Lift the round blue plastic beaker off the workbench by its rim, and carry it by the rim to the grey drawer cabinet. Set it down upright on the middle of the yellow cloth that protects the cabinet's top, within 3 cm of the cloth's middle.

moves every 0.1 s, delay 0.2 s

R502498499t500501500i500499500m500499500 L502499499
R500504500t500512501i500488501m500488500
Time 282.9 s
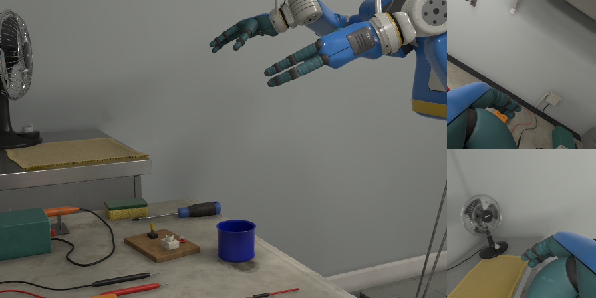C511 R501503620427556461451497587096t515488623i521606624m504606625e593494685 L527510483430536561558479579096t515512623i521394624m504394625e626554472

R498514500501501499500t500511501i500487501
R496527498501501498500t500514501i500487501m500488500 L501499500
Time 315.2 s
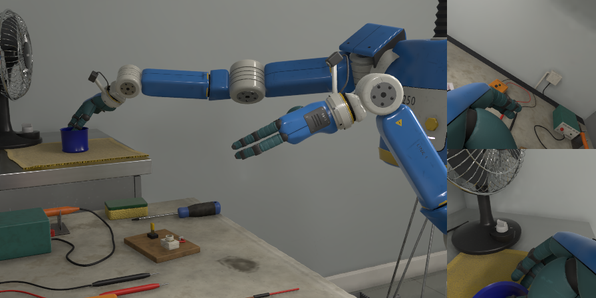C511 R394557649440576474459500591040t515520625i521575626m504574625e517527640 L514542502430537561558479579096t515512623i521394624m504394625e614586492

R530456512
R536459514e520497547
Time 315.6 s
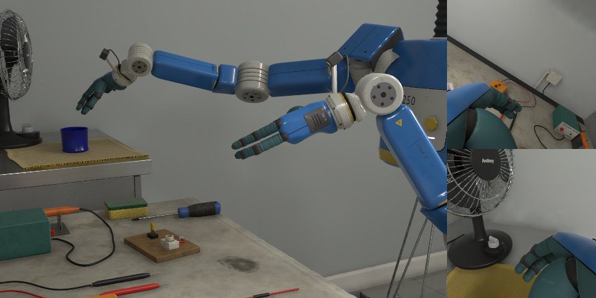C511 R406541654440576474460500591047t515516624i521578626m504578625e524528658 L514542502430537561558479579096t515512623i521394624m504394625e614586492

R520487507
R509494503
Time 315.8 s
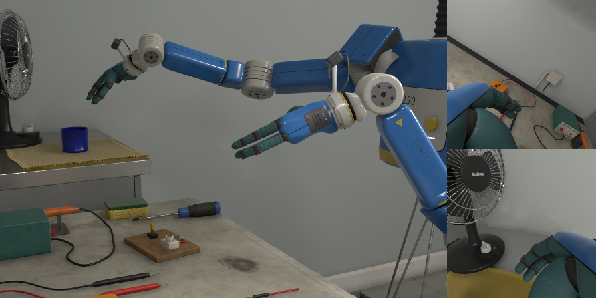C511 R411538656440576474460500591048t515516624i521579626m504578625e528527666 L514542502430537561558479579096t515512623i521394624m504394625e614586492

hold
hold
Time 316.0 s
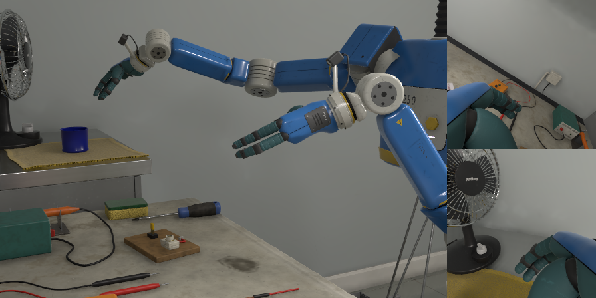C511 R413537657440576473459500591048t515516624i521579626m504578625e529526668 L514542502430537561558479579096t515512623i521394624m504394625e614586492

hold
hold
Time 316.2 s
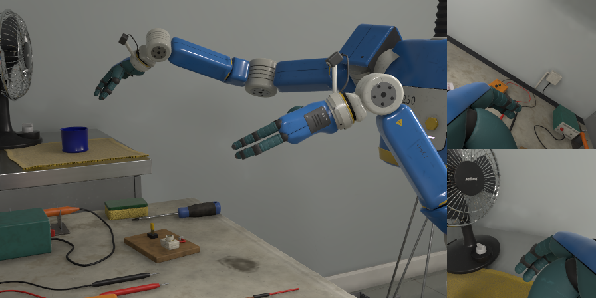C511 R413537657440576473459500591048t515516624i521579626m504578625e529526668 L514542502430537561558479579096t515512623i521394624m504394625e614586492

R502498499
hold
R502498499
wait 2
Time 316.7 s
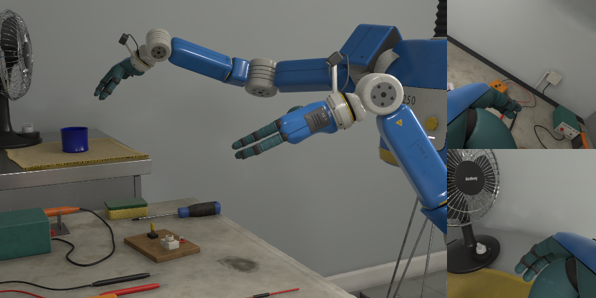C511 R413537657440576473459500591048t515516624i521579626m504578625e529526668 L514542502430537561558479579096t515512623i521394624m504394625e614586492

hold
hold
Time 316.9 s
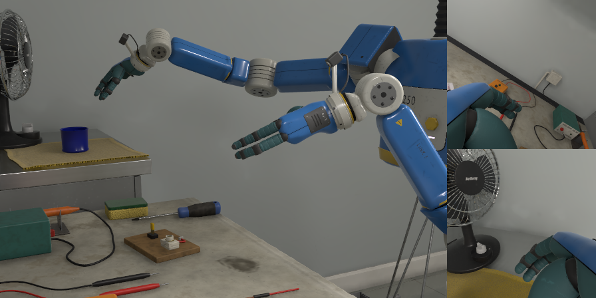C511 R413537657440576473459500591048t515516624i521579626m504578625e529526668 L514542502430537561558479579096t515512623i521394624m504394625e614586492

hold
hold
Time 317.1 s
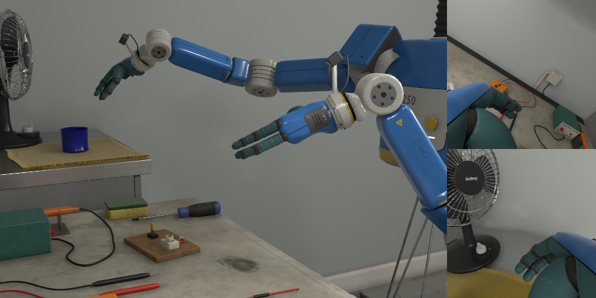C511 R413537657440576473459500591048t515516624i521579626m504578625e529526668 L514542502430537561558479579096t515512623i521394624m504394625e614586492

hold
hold
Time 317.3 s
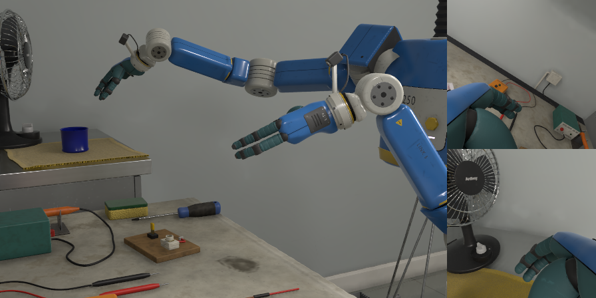C511 R413537657440576473459500591048t515516624i521579626m504578625e529526668 L514542502430537561558479579096t515512623i521394624m504394625e614586492

hold
hold
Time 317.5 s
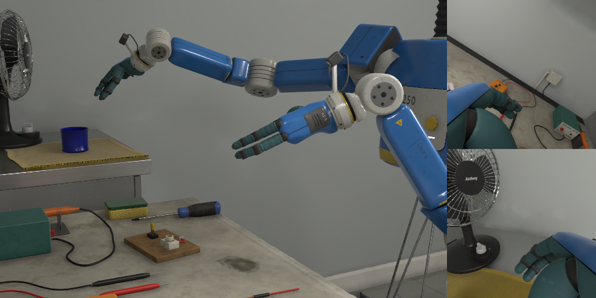C511 R413537657440576473459500591048t515516624i521579626m504578625e529526668 L514542502430537561558479579096t515512623i521394624m504394625e614586492

done
